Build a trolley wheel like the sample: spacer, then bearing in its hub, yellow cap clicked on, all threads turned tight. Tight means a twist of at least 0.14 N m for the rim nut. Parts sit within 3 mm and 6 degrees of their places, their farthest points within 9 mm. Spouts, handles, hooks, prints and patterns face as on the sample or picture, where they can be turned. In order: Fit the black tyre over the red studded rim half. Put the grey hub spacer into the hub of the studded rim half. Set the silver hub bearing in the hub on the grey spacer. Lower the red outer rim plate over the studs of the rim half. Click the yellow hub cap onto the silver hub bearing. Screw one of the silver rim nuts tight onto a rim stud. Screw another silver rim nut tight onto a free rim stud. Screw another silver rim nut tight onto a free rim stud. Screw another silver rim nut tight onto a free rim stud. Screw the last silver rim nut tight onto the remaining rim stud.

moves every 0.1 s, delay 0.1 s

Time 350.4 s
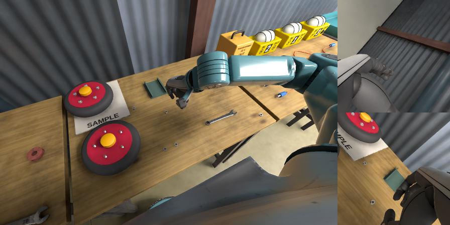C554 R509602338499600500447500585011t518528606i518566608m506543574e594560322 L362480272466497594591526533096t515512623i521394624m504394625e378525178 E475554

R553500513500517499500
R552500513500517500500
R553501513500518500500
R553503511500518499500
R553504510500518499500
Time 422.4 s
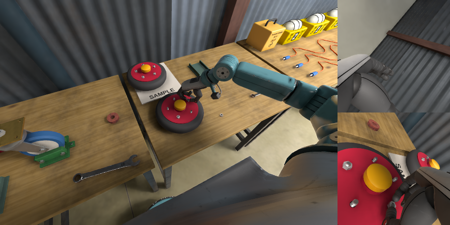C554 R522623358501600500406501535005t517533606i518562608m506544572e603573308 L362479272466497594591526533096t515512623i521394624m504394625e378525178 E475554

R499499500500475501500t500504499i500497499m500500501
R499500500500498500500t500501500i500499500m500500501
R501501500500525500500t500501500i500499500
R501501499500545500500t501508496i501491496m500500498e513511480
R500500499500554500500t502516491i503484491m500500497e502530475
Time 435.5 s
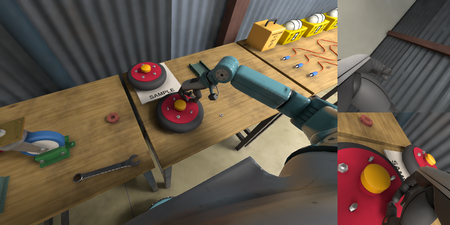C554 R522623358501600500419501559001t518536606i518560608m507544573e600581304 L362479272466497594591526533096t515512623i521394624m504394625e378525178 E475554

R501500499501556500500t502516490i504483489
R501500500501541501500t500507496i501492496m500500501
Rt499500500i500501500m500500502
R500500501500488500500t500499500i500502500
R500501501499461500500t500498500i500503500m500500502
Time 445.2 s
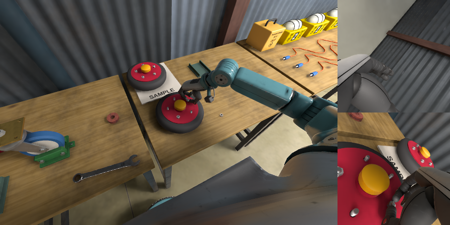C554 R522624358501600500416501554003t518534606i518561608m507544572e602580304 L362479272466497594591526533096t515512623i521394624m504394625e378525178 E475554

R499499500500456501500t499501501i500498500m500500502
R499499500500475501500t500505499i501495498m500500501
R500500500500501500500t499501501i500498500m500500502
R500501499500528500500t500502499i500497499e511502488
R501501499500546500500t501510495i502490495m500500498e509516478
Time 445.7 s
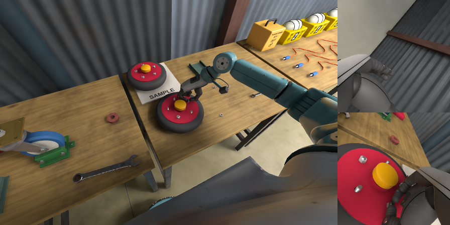C554 R522624358500600500401500516001t518536606i518560608m507544574e598578309 L362479272466497594591526533096t515512623i521394624m504394625e378525178 E475554

R501500500500553500500t502517489i503483489m500500497e502525476
R501500500500555500500t503520487i505480487
R501500499500556500500i503480487m500500497
R501500499501551500500t501513492i502486492m500500498
R501500500501532500500t500503498i501496498m500500501
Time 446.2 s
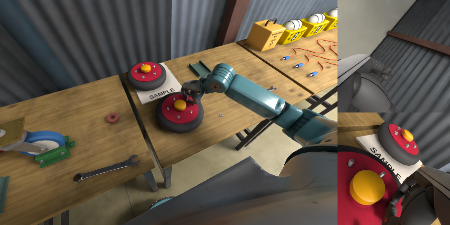C554 R523624358500600499454500589000t518536606i518559608m507544570e597588300 L362479272466497594591526533096t515512623i521394624m504394625e378525178 E475554

R501500501500507500500t500499500i501501500
R500500501500476500500t500498500i501502500
R500500501500454500500t500498500i501503500
R499500501500445500500e522470511
R499499501500445501500m500500501
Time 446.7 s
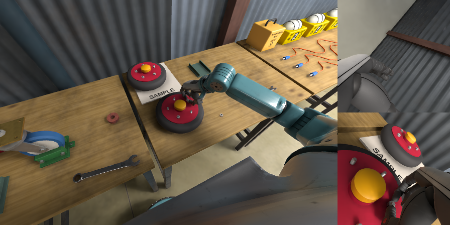C554 R523624358501600500435501576003t518534606i519561608m507544572e598587301 L362479272466497594591526533096t515512623i521394624m504394625e378525178 E475554

R499499500500445501500t500499500
R499499500500449501500t499503500i499497500m500500502
R498499500500466501500t500503499i499497499
R499500500500488501500t500509495i500491495m500500499
R501501500500517500500t500499500i500499500m500500501
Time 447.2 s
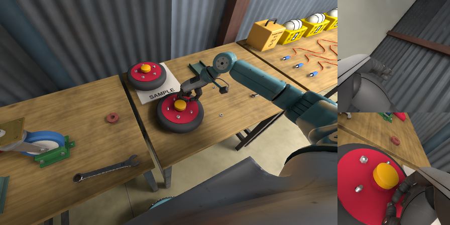C554 R522624358500600500400500508001t518535606i519560608m507544574e597580309 L362479272466497594591526533096t515512623i521394624m504394625e378525178 E475554

R501501500499541499500t501507496i502492496m500500499e512508482
R501500500500553500500t502515491i503485491m500500497e506519477
R501500500500557500500t503520487i504480486
R501500499500558500500i503481487m500500497e483531483
R501500500501556500500t502516491i502484490m500500498
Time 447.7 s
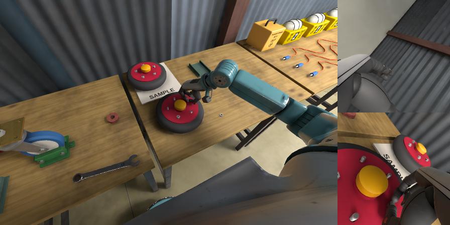C554 R522624358501600499433501575001t518536606i519559608m507544570e599586301 L362479272466497594591526533096t515512623i521394624m504394625e378525178 E475554

R501500500501538500500t501506497i501493497m500500501
Rt500499500i501500500
R501501501500485500500i500502500
R500501501500459500500t500498500i500503500
R500500501500446500500
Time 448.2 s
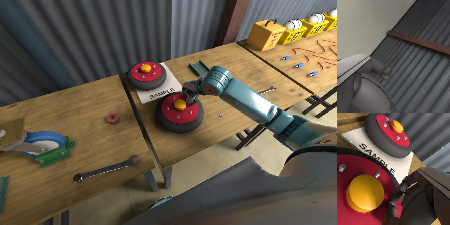C554 R523624358501600500455500589002t518535606i519560608m507544571e593593298 L362479272466497594591526533096t515512623i521394624m504394625e378525178 E475554

R499499501500443501500
R499499501499443501500e501480519
R499499501499445502500t500502501i499498500m500500503
R498498500500462502500t500502500i499498499
Rt500508496i500492496m500500501
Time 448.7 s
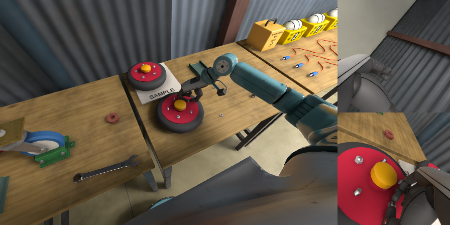C554 R522624358500600500401500514003t518535606i519561608m507544572e598581307 L362479272466497594591526533096t515512623i521394624m504394625e378525178 E475554

R500500500500515500500t500502500i500497500m499500501
R501501500500539499500t501506496i501493497m500500499
R502501500500551499500t502514491i503486492m500500497e513507481
R501501499500554500500t503519487i504481487
R501501499500556500500m500500497
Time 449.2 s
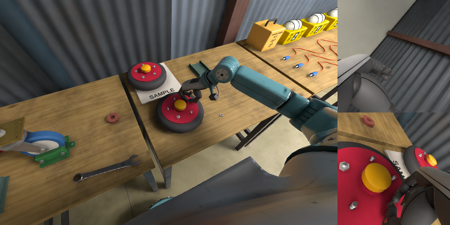C554 R523624358501600499418501557001t518536606i518559608m507544571e600582304 L362479272466497594591526533096t515512623i521394624m504394625e378525178 E475554

R501500499501556500500t503518489i504482489m500500498
R501500500501542501500t501508496i501491496m500500499
R500500500501521500500t500499500i499500500m500500501
R500501501500491500500i500501500
R500501501500463500500t500498500i500503500
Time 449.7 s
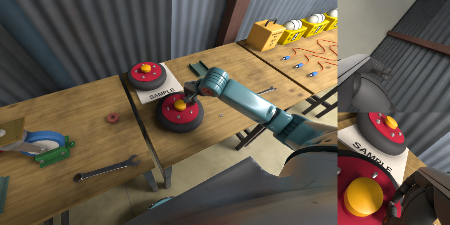C554 R523624358500600500470500595001t518536606i518559608m507544570e592593299 L362479272466497594591526533096t515512623i521394624m504394625e378525178 E475554

R500500501500448500500t500498500m500500501
R499499501500445500500e516472513
R499499501500445501500
R499499501499445501500t500499500m500500501
R499499501500457501500t500501500i500498500m500500503
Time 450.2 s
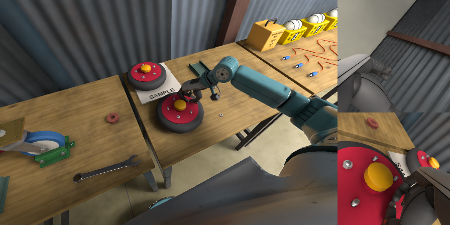C554 R522624358501600500407501536004t518534606i518562608m507544571e600581305 L362480272466497594591526533096t515512623i521394624m504394625e378525178 E475554

R498499500500476501500t501506498i501494497m500500502
R500500499500503500500t500502500i500498500m500500503
R501500499500531500500t500503499i500497499m500500501
R501501499500548500500t501511495i502490495m500500498e511513478
R501500499500555500500t503518489i504483489e501524476
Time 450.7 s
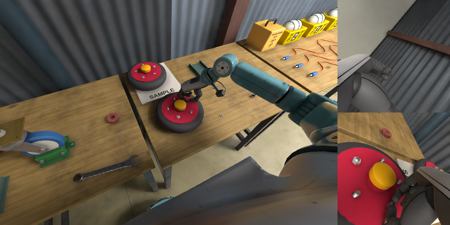C554 R522624358501600500406501534001t518536606i518560608m507543574e599580307 L362480272466497594591526533096t515512623i521394624m504394625e378525178 E475554

R501500500500557500500t503520487i505480486m500500497
R501500500501558500500i504480486m500500497
R501500500501549500500t501512493i502488493m500500499
R501500501501528501500t500501499i500499499m500500501
R501500501500500500500t500499500i500501500
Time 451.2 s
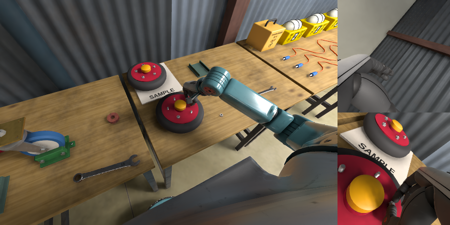C554 R523624358500600500469500595000t518536606i518560608m507544570e593593299 L362480272466497594591526533096t515512623i521394624m504394625e378525178 E475554

R500500501500471500500t500498500i500502500
R499500501500452500500i500503500
R500500501500444500500i500502500e521470514
R500499501500443501500t500498500m500500501
R499499501500444501500m500500502
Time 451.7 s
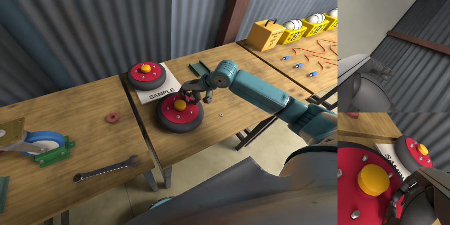C554 R523624358501600500418501557004t518534606i518562608m507544571e599585302 L362479272466497594591526533096t515512623i521394624m504394625e378525178 E475554

R498498501500453502500
R498499500500473501500t500499500
Rt500499500m500500501
hold
hold
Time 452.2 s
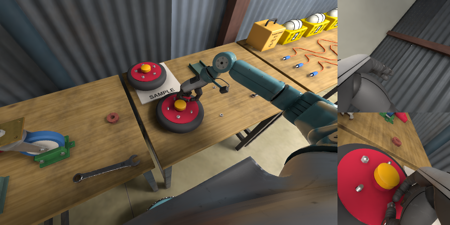C554 R522624358500600500400500507005t518533606i518562608m507543574e596581309 L362479272466497594591526533096t515512623i521394624m504394625e378525178 E475554

R500500500500501500500t500501500i500498500
R500500500500502500500t500505500i500495500
R500500500500502500500
R500500500500502500500i501495500
Rt500498500i500499499
Rt501506496i502492495m500500499
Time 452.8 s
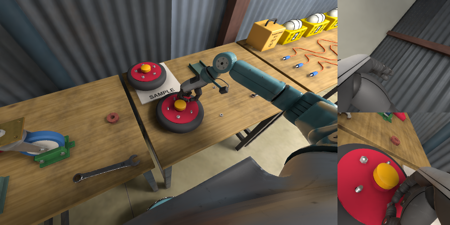C554 R522624358500600500400500510001t518535607i518559609m507543574e597581308 L362479272466497594591526533096t515512623i521394624m504394625e378525178 E475554

Rt502514491i503485490m500500497
R501500500500501500500t503520487i505480486
Rt502520487i504480486m500500497
Rt502521486i504479485m500500497
Rm500500497
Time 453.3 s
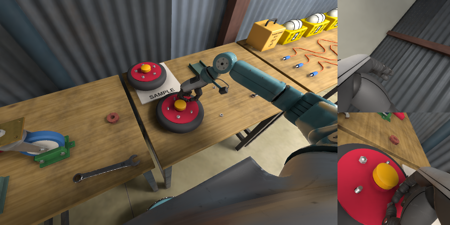C554 R522624358500600500401500511001t518535606i518559608m507543570e597581308 L362479272466497594591526533096t515512623i521394624m504394625e378525178 E475554

R500500500500501500500m500500497
Rm500500497
hold
Rm500500497
hold
R501501500500501500500
Rm500501498
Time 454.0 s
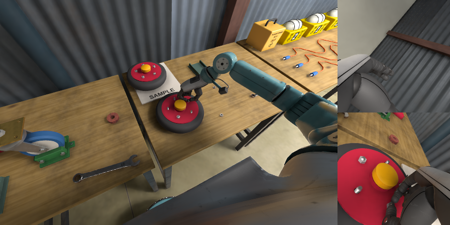C554 R522624358500600500401500512001t518536606i519559608m507544565e597581308 L362479272466497594591526533096t515512623i521394624m504394625e378525178 E475554

hold
hold
R501501500500514500500
R501501500500528500500
R501501500500535500500e509505486
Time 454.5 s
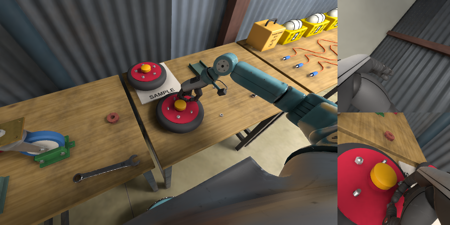C554 R522624358500600500403500525001t517536606i519559608m507545563e598580307 L362479272466497594591526533096t515512623i521394624m504394625e378525178 E475554

R502501500500535500500
R502501500500536500500
R502501501500536500500
R501501501500536500500
R501501501500534500500
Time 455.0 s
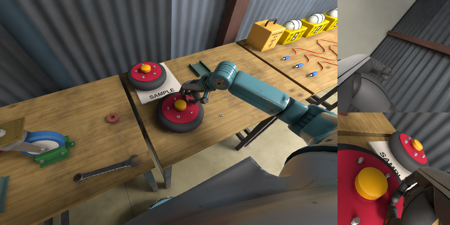C554 R523624358500600500436500577001t516535606i519559608m507545563e600585302 L362480272466497594591526533096t515512623i521394624m504394625e378525179 E475554

R501501501500523501500
hold
Rt509522486
hold
hold
R501501501500500499500t505512494i501488494
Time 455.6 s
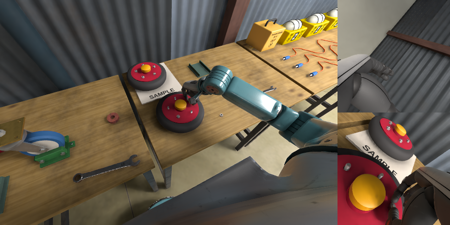C554 R523624358499600500457500590002t513535606i519559608m507545563e595590300 L362479272466497594591526533096t515512623i521394624m504394625e378525178 E475554

R502501501t499500500i500499500
R502501501500499500500t500499500i500501500
Rt500498500i501502500
R501500501500499500500t500497500i500503500
R500499500500498500500t501495500i499505500m500499503
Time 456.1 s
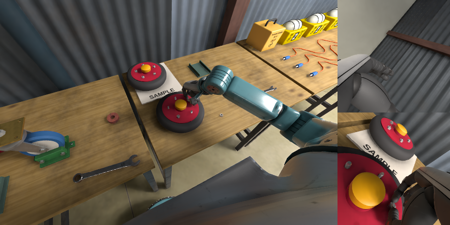C554 R523624358500600500456500590004t513534606i519560609m507545563e596590300 L362479272466497594591526533096t515512623i521394624m504394625e378525178 E475554

Rt503496500m500499506
Rt504498500i499503499m500500507
Rm500500506
Rt502500500m499500506
hold
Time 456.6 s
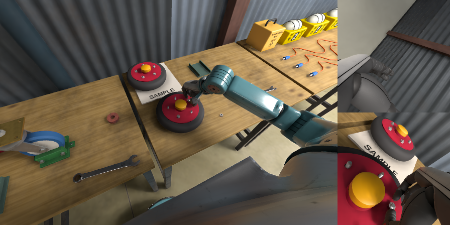C554 R523624358500600500454500589009t517530606i518564608m507544571e596589300 L362479272466497594591526533096t515512623i521394624m504394625e378525178 E475554

R500500500500496500500t501502499i500498499
R501500500500489500500t501508497i501493497m500500499
R501500500500483500500t501502499i500498499m500500501
R501500500500481500500t501508497i501493497m500500498
R500500501500481501500t500497502i499502502m500500501
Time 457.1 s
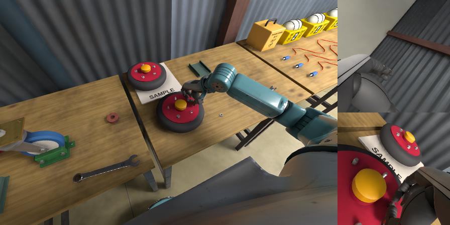C554 R523624358500600500440500580003t518534605i519561606m506543573e599587300 L362479272466497594591526533096t515512623i521394624m504394625e378525178 E475554

R499499501500481501500t500501500i500497500m500500499
R500500500500484500500t499497502i499501502m500500502
R499501500500490500500t499502501i500496501
Rt500503501
Ri500496501
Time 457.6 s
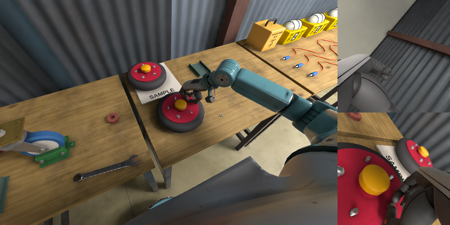C554 R523624358500600500421500562001t517534606i518558608m506543574e601582302 L362479272466497594591526533096t515512623i521394624m504394625e378525178 E475554

Rt501504498i501496498m500500499
R500501499500501500500t502513492i503488492m500500497
Rt503520486i504482486
Rt503522485i503481485m500500497
Ri500480485m500500497
R500500500500501500500m500500497
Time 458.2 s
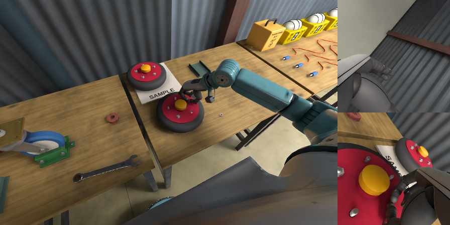C554 R523624358500600500422500563000t516535607i520558608m506543571e601582302 L362479272466497594591526533096t515512623i521394624m504394625e378525178 E475554

R501500501t505522485m500500497
Rm500500497
hold
Ri504479485m500500497
R501501501500501500500
hold
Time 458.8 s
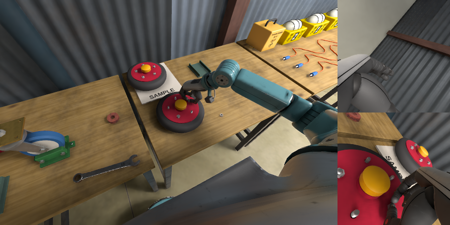C554 R523624358500600500422500563000t516535607i519558608m506543566e601582302 L362479272466497594591526533096t515512623i521394624m504394625e378525178 E475554

Rm500501498
R501501501500501499500
hold
hold
R502501501500514500500
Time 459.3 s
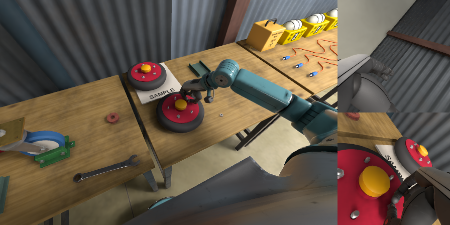C554 R523624358500600500423500564001t516535607i519558608m506544563e601583302 L362480272466497594591526533096t515512623i521394624m504394625e378525178 E475554

R502501501500527500500
R502501500500533500500t506523484m500501499
R501501500500532500500
R501501501500522501500
hold
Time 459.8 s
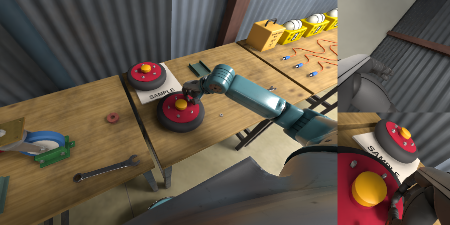C554 R523624358500600500454500589002t513535607i519558608m506545563e597589300 L362479272466497594591526533096t515512623i521394624m504394625e378525178 E475554

R501501501500503500500
Rt511523483
hold
R501501501t506513493i502489494
R503501501500500500500t499500500i500499500
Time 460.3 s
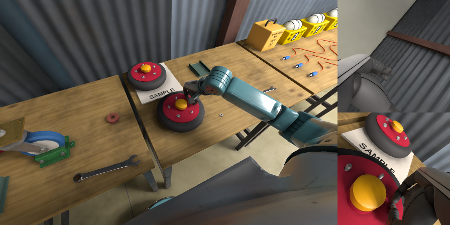C554 R523624358500600500462500592002t512535607i519558608m506545562e595590300 L362479272466497594591526533096t515512623i521394624m504394625e378525178 E475554

R503501501500499500500t499499500i499501500
Rt499498500i499502500
R502500500500499500500t500497500i500503500
R500500499500498500500t501496500i500505500m500499502
Rt503496500i499505500m500499506
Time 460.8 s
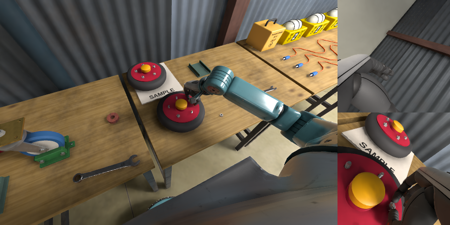C554 R524624358500600500460500592005t512533607i519560609m506545562e596590299 L362479272466497594591526533096t515512623i521394624m504394625e378525178 E475554

R500500500t504497499i499503499
Rm500500506
Rt503500500m500500506
Rm500500505
R500498500m500499504
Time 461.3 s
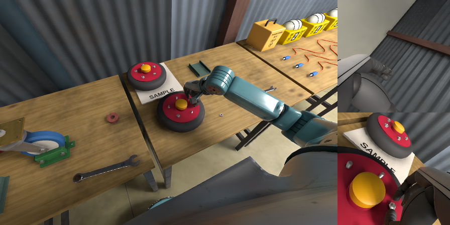C554 R524624358500600500459500591010t517529606i518564608m506544571e597589300 L362479272466497594591526533096t515512623i521394624m504394625e378525178 E475554

R501490500m500500502
R505480499501501500500
R518478495505503501500
R532482491509506501500t500499500i500501500
R539489488512507502500
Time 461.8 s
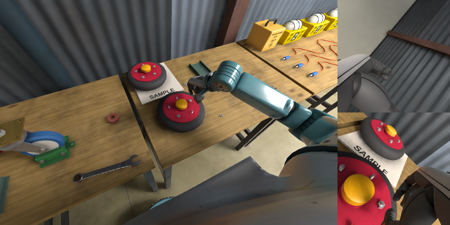C554 R529617356499600505462496592009t517530607i518564608m506544574e600587299 L362480272466497594591526533096t515512623i521394624m504394625e378525178 E475554

R540495488513507502500e540478461
R542501488508507502500e534479459
R544506489501508501500
R540512491493508500500
R533518494487508499500
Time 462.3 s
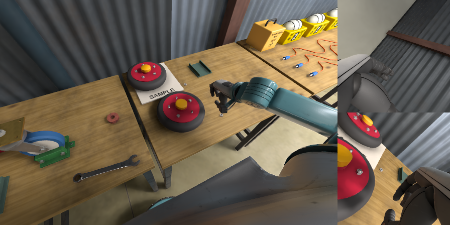C554 R550616351498599517475483595011t517529607i518565608m506544574e618575281 L362479272466497594591526533096t515512623i521394624m504394625e378525178 E475554

R528524495487507498500
R524527495490506498500
R518524496494504499500
R511518497
R505510498
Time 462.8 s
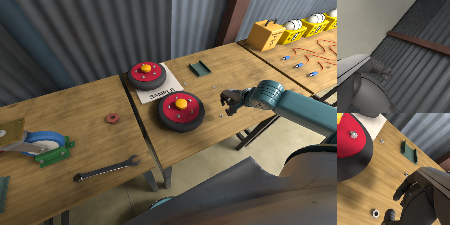C554 R563627348500600500484500599011t517529607i518565608m506544574e621573275 L362479272466497594591526533096t515512623i521394624m504394625e378525178 E475554

hold
hold
hold
R496507499
R493514497
R494517497
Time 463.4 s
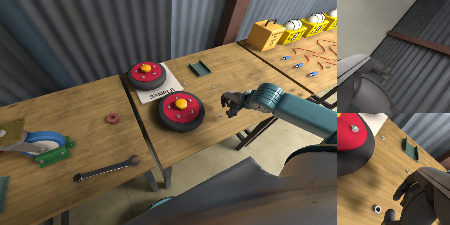C554 R563630348500600500484500599011t517529607i518565608m506544574e621575274 L362479272466497594591526533096t515512623i521394624m504394625e378525178 E475554

R497516498t500503500i500497500e496507499
R499513500t500505500i500495500e497505500
R499510500e498504500
Ri501495500
Ri501495500
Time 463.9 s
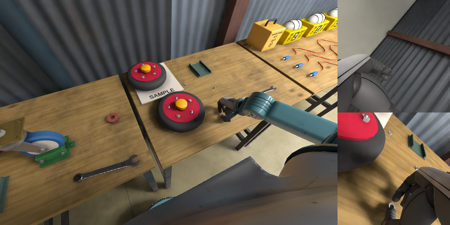C554 R561637347500600500484500599005t517533607i518561608m506544574e619578273 L362479272466497594591526533096t515512623i521394624m504394625e378525178 E475554

Rt500501500
Rt501499499i500499499
Rt501501498i500498498m500500499
Rt501503497i501496497m500500497
Rt500504498
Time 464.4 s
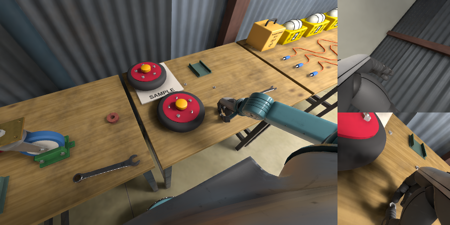C554 R561638347500600500484500599003t518533606i519558608m506544574e619578273 L362479272466497594591526533096t515512623i521394624m504394625e378525178 E475554

Rm500500497
Rt500505498i501494498m500500497
Rm500500497
Rt500506498m500500497
Ri500494497m500500497
